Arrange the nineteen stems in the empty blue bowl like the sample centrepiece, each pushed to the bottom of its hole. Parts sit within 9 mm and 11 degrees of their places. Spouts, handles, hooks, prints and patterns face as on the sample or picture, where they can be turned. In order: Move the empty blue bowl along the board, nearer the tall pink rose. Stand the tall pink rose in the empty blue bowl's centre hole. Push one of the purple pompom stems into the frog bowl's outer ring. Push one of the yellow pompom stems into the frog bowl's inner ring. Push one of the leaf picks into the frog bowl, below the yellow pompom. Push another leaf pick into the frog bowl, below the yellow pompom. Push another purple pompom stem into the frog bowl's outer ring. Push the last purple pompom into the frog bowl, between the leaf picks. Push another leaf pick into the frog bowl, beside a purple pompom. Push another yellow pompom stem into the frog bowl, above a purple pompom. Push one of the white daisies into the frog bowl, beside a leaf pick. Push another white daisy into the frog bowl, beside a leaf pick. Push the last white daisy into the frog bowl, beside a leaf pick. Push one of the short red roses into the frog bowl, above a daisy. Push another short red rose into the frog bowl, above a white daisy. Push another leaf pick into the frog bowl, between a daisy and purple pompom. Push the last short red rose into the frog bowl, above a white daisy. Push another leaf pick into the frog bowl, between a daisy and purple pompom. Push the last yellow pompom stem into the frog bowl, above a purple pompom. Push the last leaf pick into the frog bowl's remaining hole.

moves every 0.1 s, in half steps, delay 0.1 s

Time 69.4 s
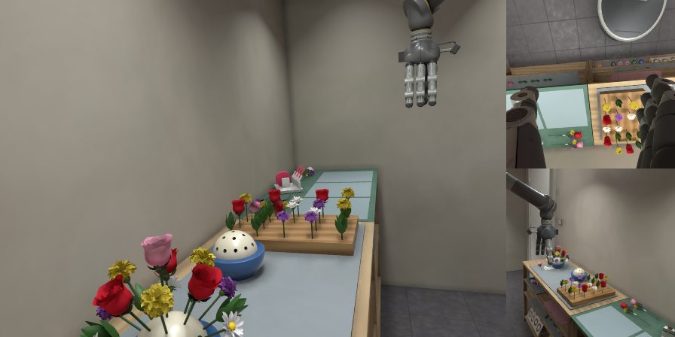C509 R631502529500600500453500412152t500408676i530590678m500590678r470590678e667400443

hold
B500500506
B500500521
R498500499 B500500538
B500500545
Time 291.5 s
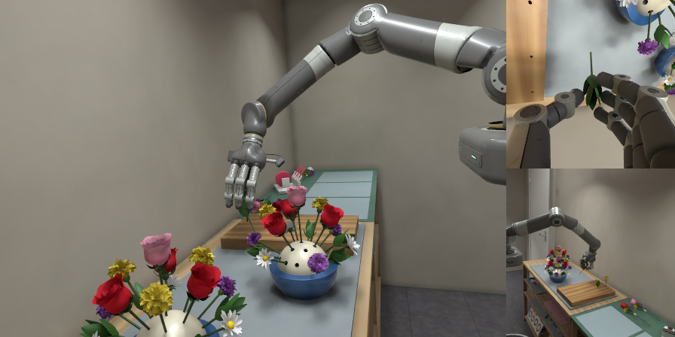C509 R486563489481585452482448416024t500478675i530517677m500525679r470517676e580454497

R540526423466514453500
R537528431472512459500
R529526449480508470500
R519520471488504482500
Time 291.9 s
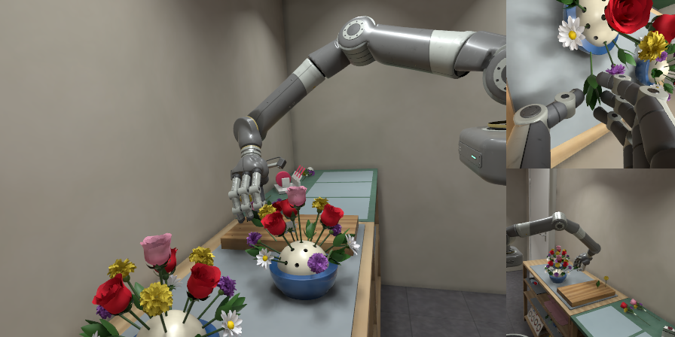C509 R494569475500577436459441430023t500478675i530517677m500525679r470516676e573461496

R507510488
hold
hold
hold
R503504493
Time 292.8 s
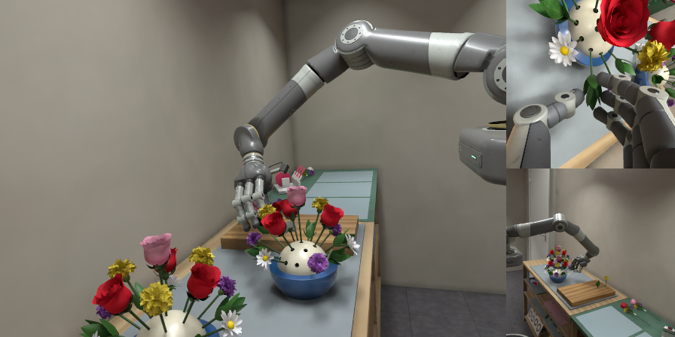C509 R496571471502575434457441432023t500478675i530517677m500525679r470516676e573462496

R508506491
R508506491
R508506491t500508498i500498499m500487496
R510508487
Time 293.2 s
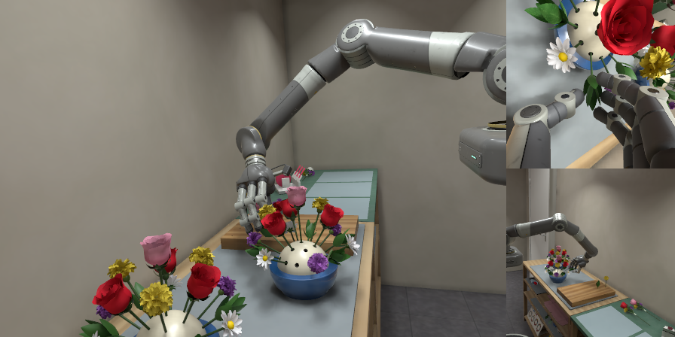C509 R498573469501575434457441432023t500478675i530516676m500525679r470516676e574461496

R511510485
R513510484
R514510482
R514512482
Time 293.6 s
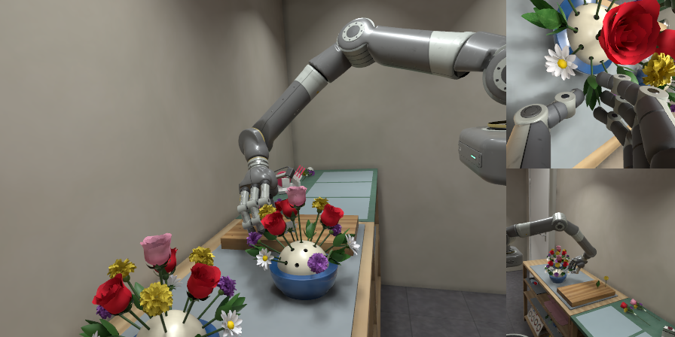C509 R500574467501575434457441432023t500478675i530516676m500525678r470516676e574460496

R512512483
R509508489
hold
hold
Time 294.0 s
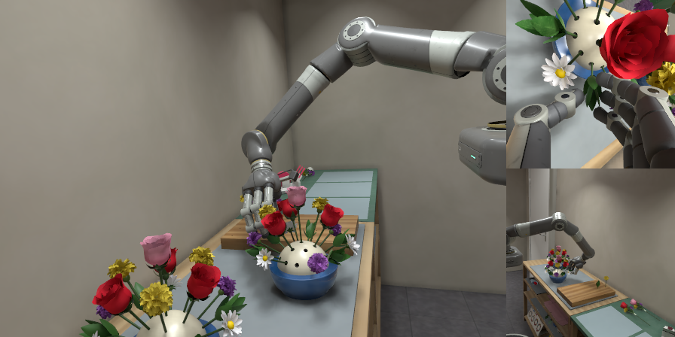C509 R501576465501575434457441432023t500478675i530516676m500525678r470516676e575460496

hold
R502502494t500504499i500499500m500494499
Rt500499500i500500501m500500501
R502502496t500498500i500502500m500502500r500502500
Rt500497500i500503500m500503500r500503500
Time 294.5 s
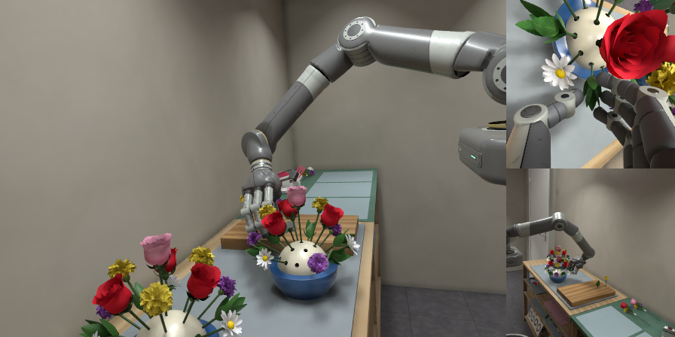C509 R501576465501575434457441432026t500477676i530516677m500526679r470516676e575460496

Rt500497500i500505500m500503499r500505500
Rt500492500i500509501m500507500r500509501
Rt500492500i500510501r500510501
Rt500494500i500508501m500502500r500508501
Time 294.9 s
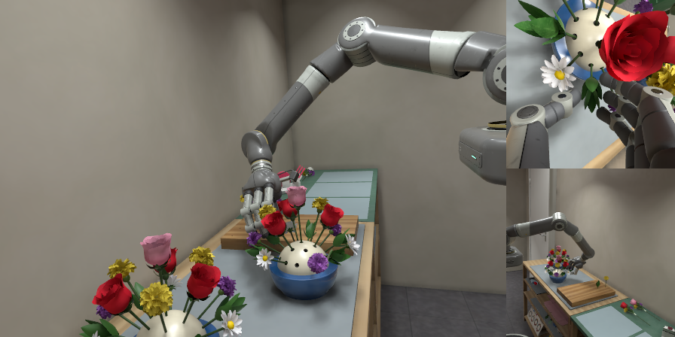C509 R501576464502575434457441432038t500470676i530525677m500532678r470525677e575460496

Ri500505501m500498500r500505501
R499498502t500499500
R494486515
R488472532502498501500t500496500i500505500m500504499r500505500
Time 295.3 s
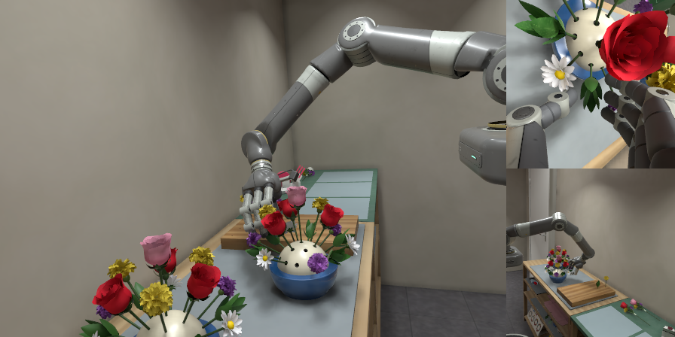C509 R501575465502575434457441432039t500468676i530529678m500530678r470529678e575460496

R483462558508496506500t500490500i500510500m500509499r500510500
R481458579514492513500t500491500m500509500
R479460598520486520500i500506500
R477466612525484524500
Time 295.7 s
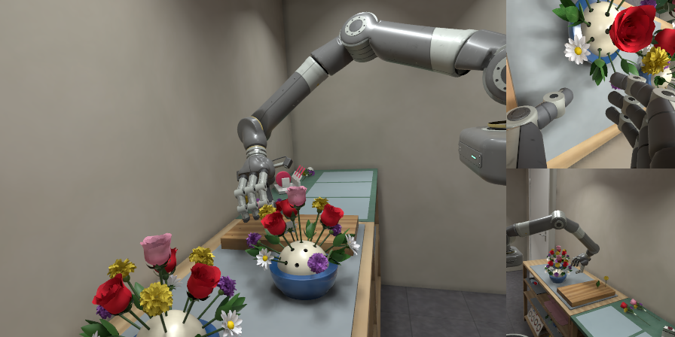C509 R497566482498581442467445424056t500460676i530538678m500539678r470538678e577457496

R477468619528482525500
R479472619532478527500
R480476618535478526500
R481480620535478524500
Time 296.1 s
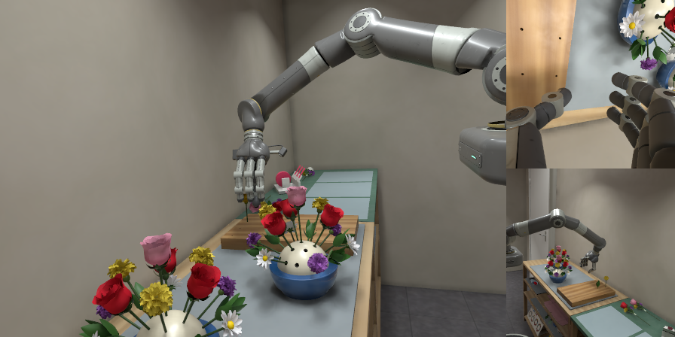C509 R492560509489591461490460409057t500459676i530539678m500539678r470539678e580455497

R481484620536478522500
R479490619534478521500
R480496618531480518500
R481504609529484515500
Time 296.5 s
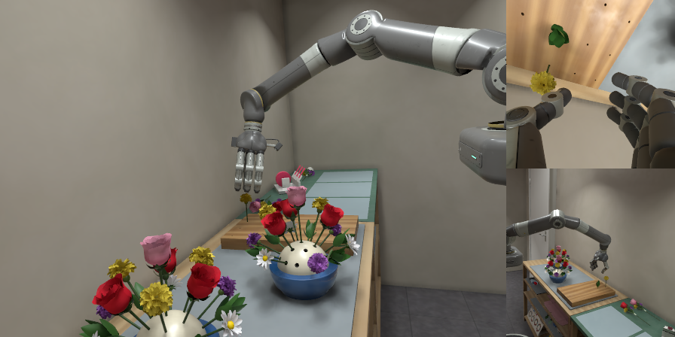C509 R487557537479596482511484402057t500459676i530539678m500539678r470539678e580458499

R485516579522488510500
R493522547513492506500
R495516522507498503500
hold
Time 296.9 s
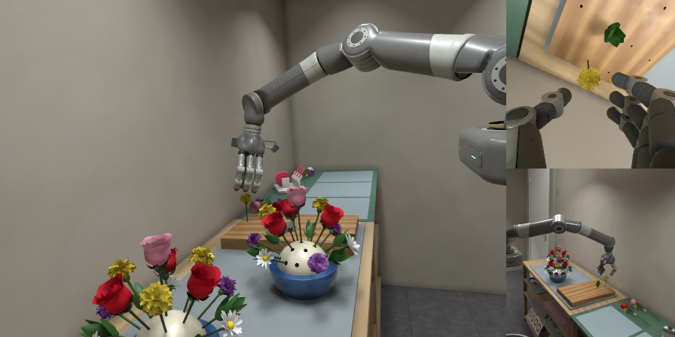C509 R485561549475597491518495402058t500458676i530539678m500539678r470539678e579464501

hold
hold
R501516498
R501530498
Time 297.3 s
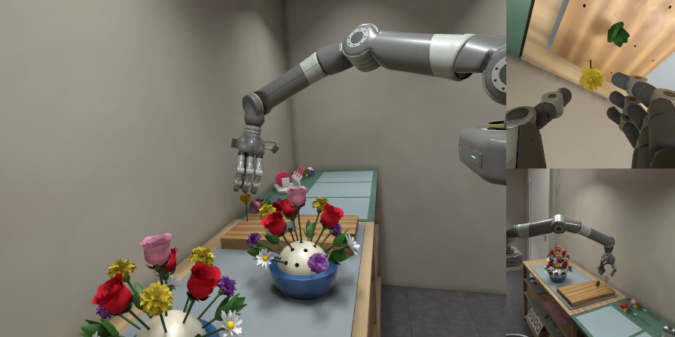C509 R485561549475596492517496402058t500458676i530539678m500539678r470539678e579464501

R501536498
R500530500
R500526500t500504500i500498500m500498500r500499500
R500524500t500503500i500497500m500496500r500497500
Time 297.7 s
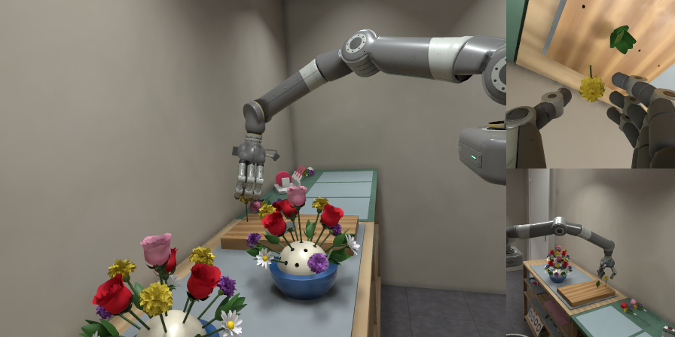C509 R485569549475597491517496402057t500459676i530539678m500539678r470539678e578468502

R500516500t500511500i500488500m500488500r500489500
Rt500512500i500488500m500488500r500489500
Rt500511500i500489500m500489500r500489500
Rt500500499i500502499m500500499r500502500
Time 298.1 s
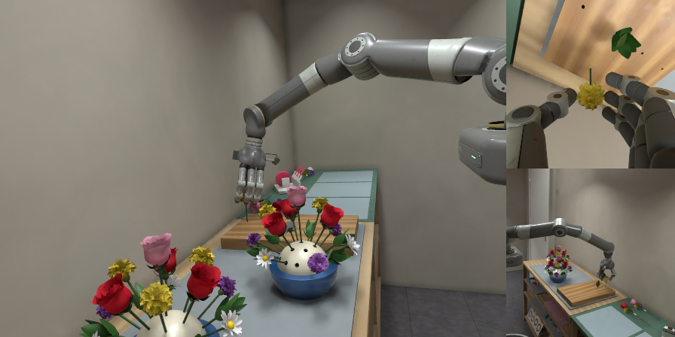C509 R485571549475597492517496402039t500468676i530527678m500531679r470528678e578469502

Rt500503498i500502499m500498498r500502499
Rt500508497i500501499m500495498r500501499
hold
R500496500t500509498i500495500m500491499r500496500
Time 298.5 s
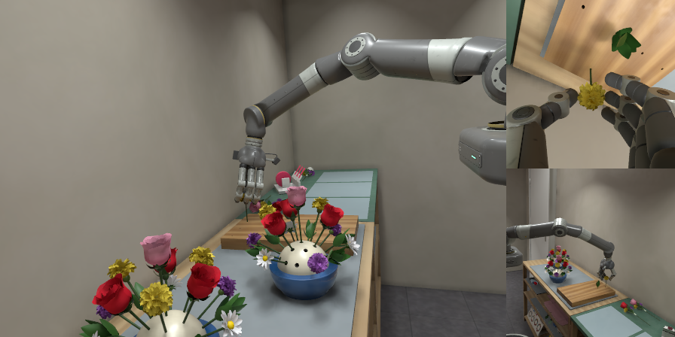C509 R485571549475597492517496402039t500470675i530528677m500532678r470529677e578469502

R500482500m500490498r500496500
R500466500t500508498m500488498r500496500
R500454500t500508498i500497499m500487497r500497499
R500452500
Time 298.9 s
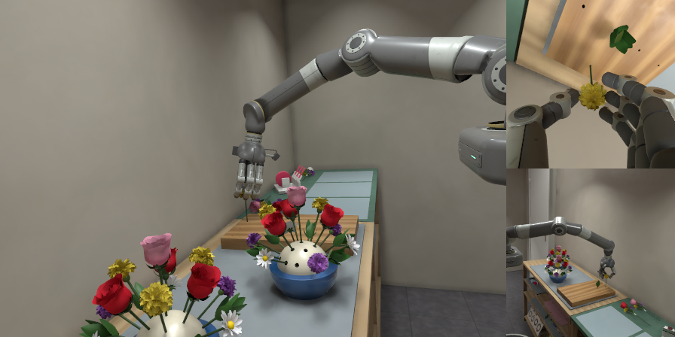C509 R485565549475596492517496402038t500471675i530524677m500533679r470525677e579465501

R500450500500498500500t500509498r500498500
R502448496502496501500i500499500
R502434490504496500500
R505418483504496500500
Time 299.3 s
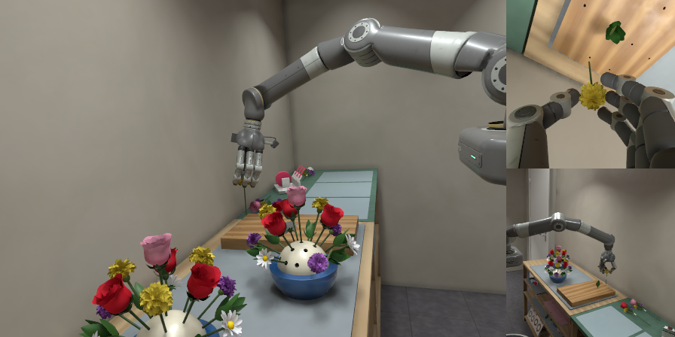C509 R485552548475597493519498402038t500472675i530522676m500533679r470523677e581457499

R508402466506494501500i500499500m500485497r500499500
R513392451507492499500
R518390434507490499500
R519398421509490500500
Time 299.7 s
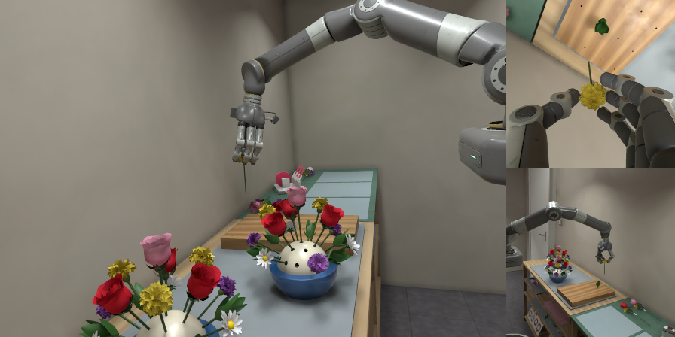C509 R488529538475597497525503403037t500472675i530522676m500533679r470522677e588438491

R523410412509490500500
R525418402507488499500
R526428394510488498500
R529436388510488498500
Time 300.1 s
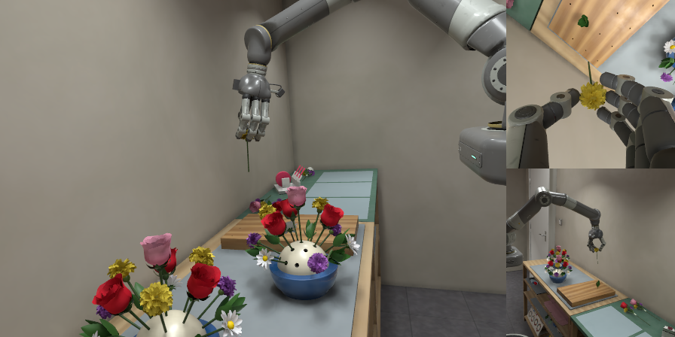C509 R494511517475597503532511406037t500472675i530522676m500533679r470522677e598418476

R531446383510488498500
R531454383510488498500
R532462381510488498500
R531468378510488498500
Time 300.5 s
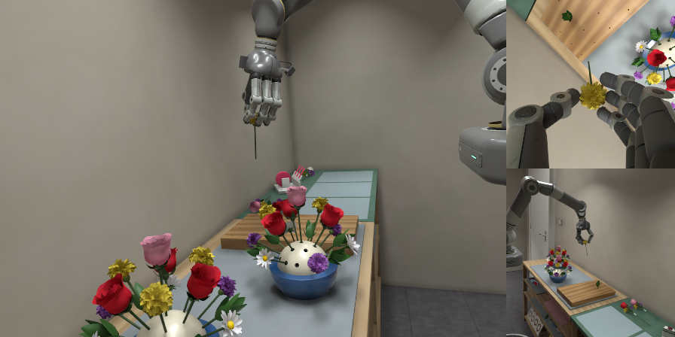C509 R500500491475596509541519411037t500472675i530522676m500533679r470522677e607404455

R532476376508488497500
R533482375508488497500
R534492375511488496500
R534500375511488496500
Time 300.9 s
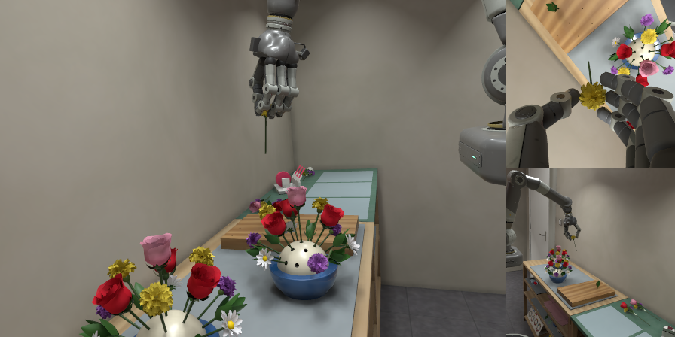C509 R508496464475596515549526417037t500472675i530522676m500533679r470522677e616398435

R534508375510488498500
R534518377510488498500
R535530380509488495500
R533544384509488495500
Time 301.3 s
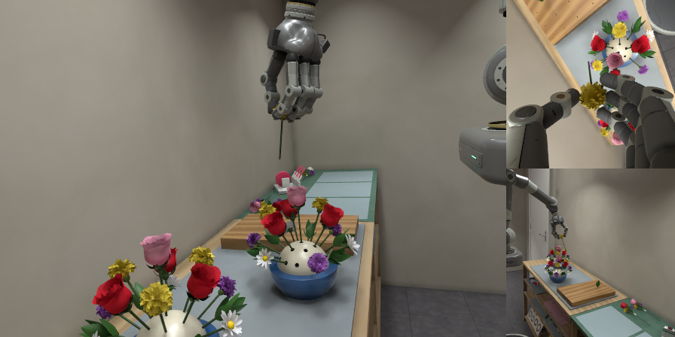C509 R516500436476595521557531424037t500472675i530522676m500533679r470522677e623396422

R530562395508490497500
R529578408508490497500
R523596432508490497500e424510565
R515610456506492496500i500499500m500484496e396522575
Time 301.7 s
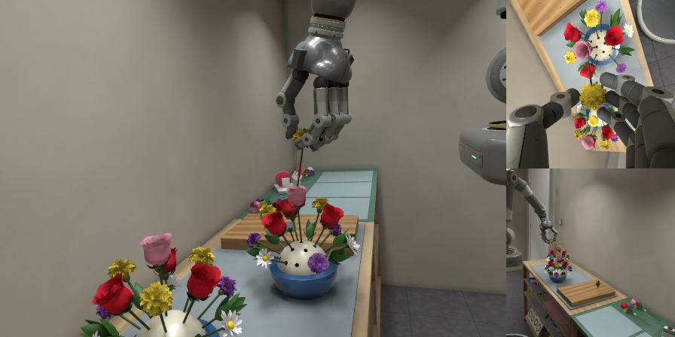C509 R521514418476594526563535430037t500472675i530522676m500533679r470522677e620397424

R507614483505494498500e391532560
R503610503505492498500
R503584514503494499500
R499556517503498499500
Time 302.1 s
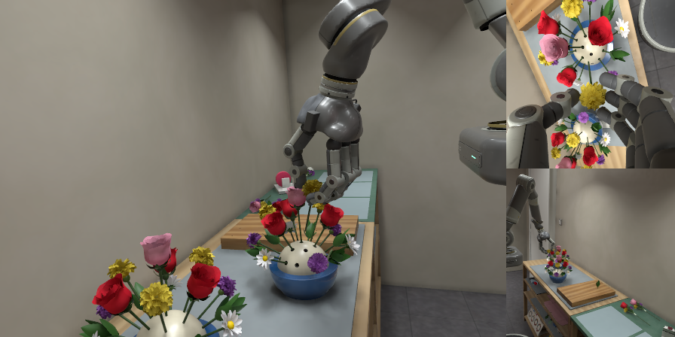C509 R523540415477593529568537436037t500472675i530521676m500533679r470522677e593405438

R501528513
R499508506
hold
hold
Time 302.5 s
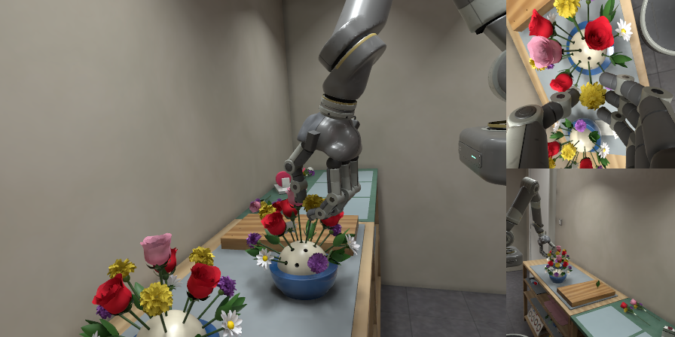C509 R523544417477593530568537436037t500472675i530521676m500533679r470522677e590406439

hold
hold
R499508502
R499516506
R499518506
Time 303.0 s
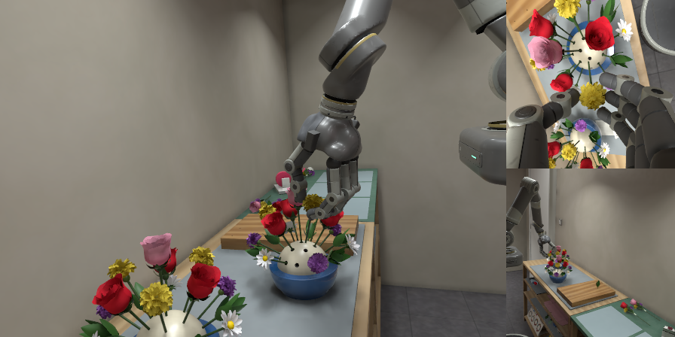C509 R523545417477593529568537436037t500472675i530521676m500533679r470522677e588407439

R501516507
R501512507
R499510506
R499510506
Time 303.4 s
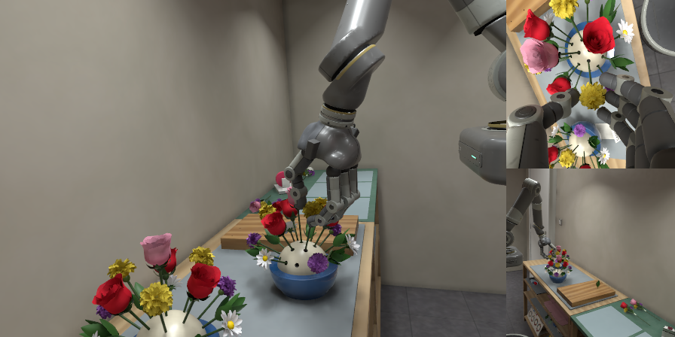C509 R523549419477593529568537436037t500472675i530521676m500533679r470522677e586408440

R499510506
R499510506
R499512506
R499514508
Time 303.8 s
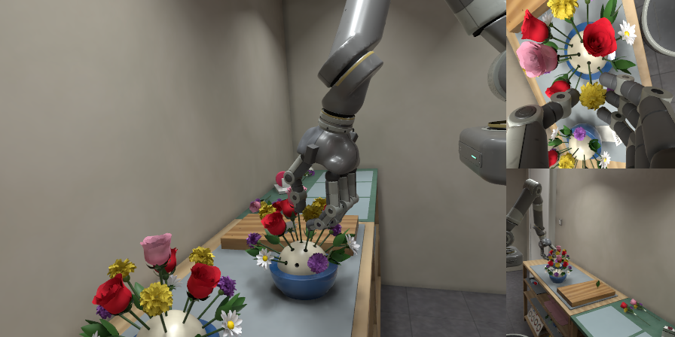C509 R523551420477593529568537436037t500472675i530521676m500533679r470522677e584409441

R498516510500498500500
R499518513
R500516511
R501510507
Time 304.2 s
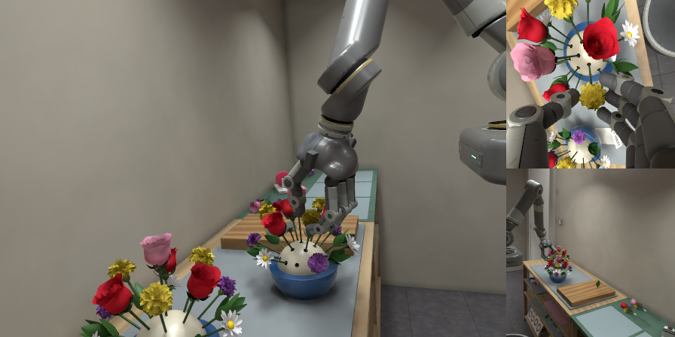C509 R522554422476593529568537437037t500472675i530521676m500533679r470522677e582411441

R500506504
hold
Rt500507499m500483495
R500500500
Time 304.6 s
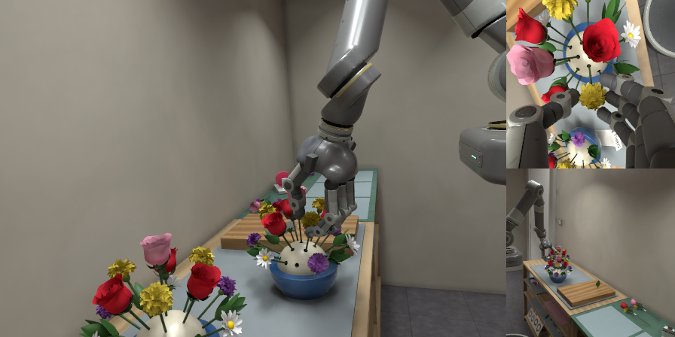C509 R522555422476593529568537437037t500472675i530521676m500532679r470522677e582411441

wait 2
Rt500509498r500499500
Rt500508498m500487496
R501502503t500503499m500494499
Rt500499500m500501500r500501500
Rt500498500i500502500m500502500r500503500
Rt500497500i500504500m500503500r500505500
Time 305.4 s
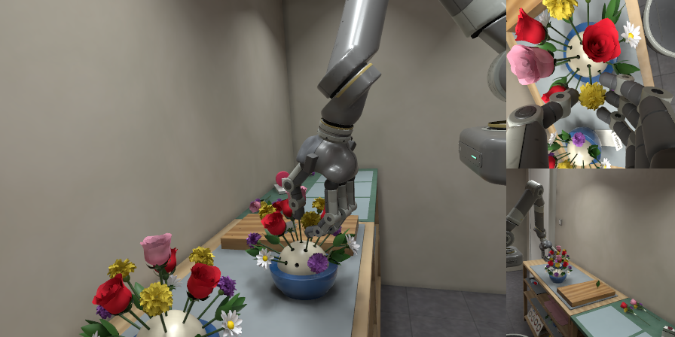C509 R522555422476593529568537437040t500470676i530521676m500533679r470522677e582411441

Rt500496500i500505500m500504500r500505500
R499500502t500496500i500504500r500504500
Ri500506501m500499500r500505501
Ri500506501m500496499r500505501
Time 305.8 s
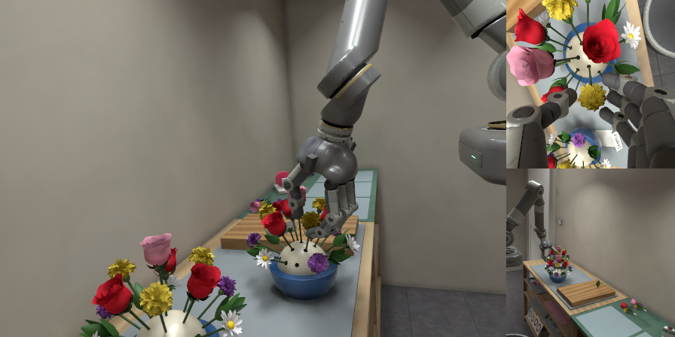C509 R522555422477593529568537437047t500467676i530525676m500537679r470527677e582411442

Ri500506501
R501498498r500503501
R502490494i500502501
R502484490
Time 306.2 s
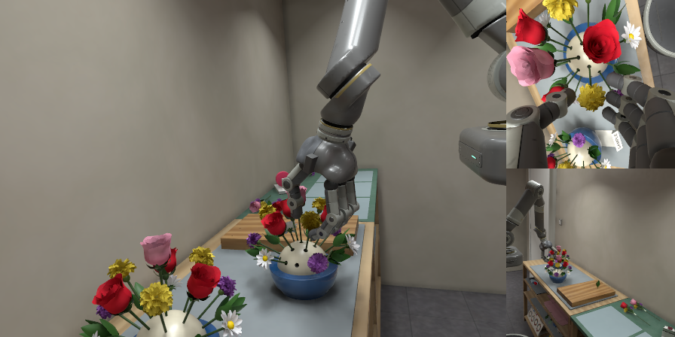C509 R522555422477593529568537437045t500465676i530531677m500533678r470531678e582411442

R501488492
hold
R500498500
Rt500503500i500497500m500497500r500497500
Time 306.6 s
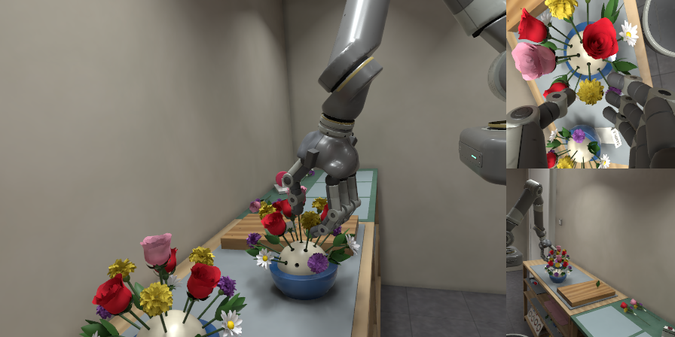C509 R522552421477593529568537437045t500465676i530532678m500533678r470532678e584410441

Rt500511500i500489500m500489500r500489500
R499502502t500503500i500499500m500499500r500498500
Rt500501500i500498500m500498500r500498500
Rt500501500i500499500m500498500r500499500
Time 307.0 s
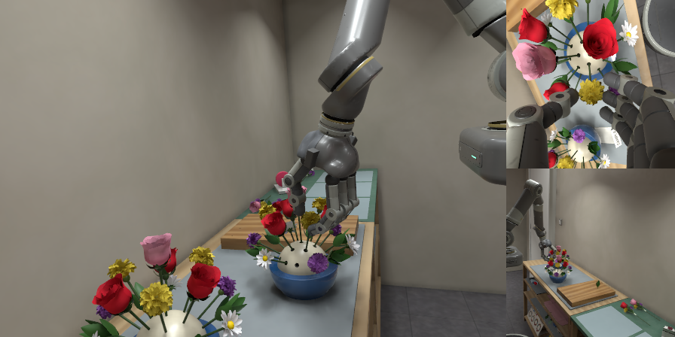C509 R522552421477593529568537437035t500470676i530527678m500529678r470527678e584410441

Rt500507498i500495499m500495499r500495499
Rt500511497i500493498m500493498r500493498
Rt500513496i500494498m500492498r500494498
Rt500510497
